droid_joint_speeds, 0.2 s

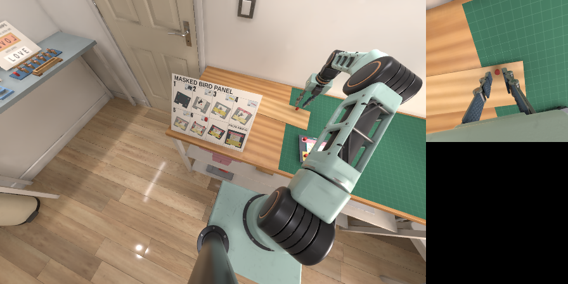R joints 20 66 19 53 -19 56 -2, 718 -130 884, 13 0 -99, -1 -100 0, 30. Torso joints 397. Base. Head 20 62. Camera -20 157 1514, 44 16 -88, 34 -94 0

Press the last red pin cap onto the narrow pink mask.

[0.00, 0.01, 0.00, 0.00, 0.00, -0.01, 0.00, 0.78, 0.000, 0.000, 0.000, 0.00, 0.00, 0.00]
